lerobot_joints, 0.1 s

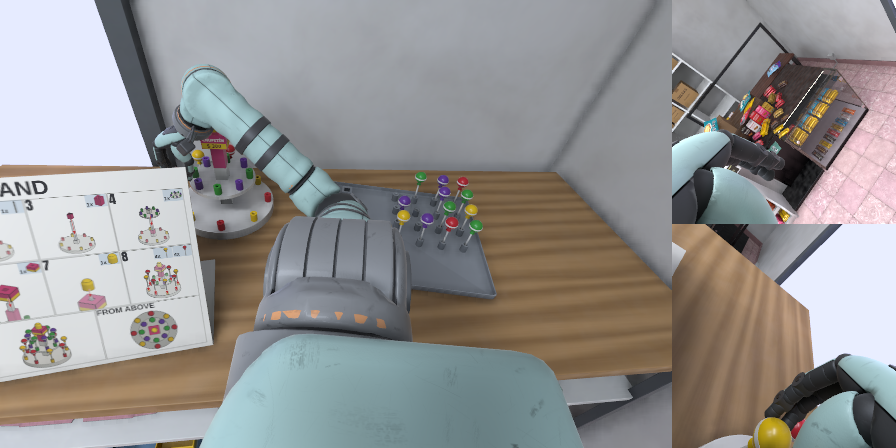R joints -1 53 42 104 88 -108 33, 364 -593 156, -1 -3 -100, 97 -25 0, 21, tips 13 22 104, 20 54 105, 6 56 105. L joints 106 93 -55 112 135 -113 84, 417 292 456, 0 0 -100, -100 0 0, 81, tips 13 10 103, 18 -89 104, 3 -90 105. Torso joints 281. Base. Head -85 44. Camera 45 -83 563, 0 -72 -69, -99 -9 9
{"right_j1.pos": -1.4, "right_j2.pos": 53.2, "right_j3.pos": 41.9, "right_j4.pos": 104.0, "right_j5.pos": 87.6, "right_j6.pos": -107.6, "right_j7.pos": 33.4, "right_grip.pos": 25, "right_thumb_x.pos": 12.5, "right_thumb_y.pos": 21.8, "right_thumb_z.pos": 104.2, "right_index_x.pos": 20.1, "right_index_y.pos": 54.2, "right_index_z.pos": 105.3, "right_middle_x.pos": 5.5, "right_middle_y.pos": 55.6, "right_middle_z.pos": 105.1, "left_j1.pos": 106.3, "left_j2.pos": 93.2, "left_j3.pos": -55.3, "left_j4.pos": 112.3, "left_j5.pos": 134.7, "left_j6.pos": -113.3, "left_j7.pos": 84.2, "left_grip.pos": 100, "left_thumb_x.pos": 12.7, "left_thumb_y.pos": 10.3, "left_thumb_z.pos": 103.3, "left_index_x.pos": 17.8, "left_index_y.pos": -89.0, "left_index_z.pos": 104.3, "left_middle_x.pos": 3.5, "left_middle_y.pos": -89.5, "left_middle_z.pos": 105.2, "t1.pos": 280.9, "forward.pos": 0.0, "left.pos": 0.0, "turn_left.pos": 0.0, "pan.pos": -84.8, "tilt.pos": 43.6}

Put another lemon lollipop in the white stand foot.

{"right_j1.pos": -0.1, "right_j2.pos": 50.7, "right_j3.pos": 40.8, "right_j4.pos": 102.4, "right_j5.pos": 84.1, "right_j6.pos": -105.0, "right_j7.pos": 29.6, "right_grip.pos": 7, "right_thumb_x.pos": 13.6, "right_thumb_y.pos": 32.7, "right_thumb_z.pos": 101.4, "right_index_x.pos": 19.3, "right_index_y.pos": 49.6, "right_index_z.pos": 104.3, "right_middle_x.pos": 5.3, "right_middle_y.pos": 49.9, "right_middle_z.pos": 103.2, "left_j1.pos": 106.2, "left_j2.pos": 93.4, "left_j3.pos": -55.3, "left_j4.pos": 112.4, "left_j5.pos": 134.7, "left_j6.pos": -113.2, "left_j7.pos": 84.1, "left_grip.pos": 100, "left_thumb_x.pos": 12.7, "left_thumb_y.pos": 10.3, "left_thumb_z.pos": 103.3, "left_index_x.pos": 17.8, "left_index_y.pos": -89.0, "left_index_z.pos": 104.3, "left_middle_x.pos": 3.5, "left_middle_y.pos": -89.5, "left_middle_z.pos": 105.2, "t1.pos": 281.7, "forward.pos": 0.0, "left.pos": 0.0, "turn_left.pos": 0.0, "pan.pos": -84.8, "tilt.pos": 43.6}
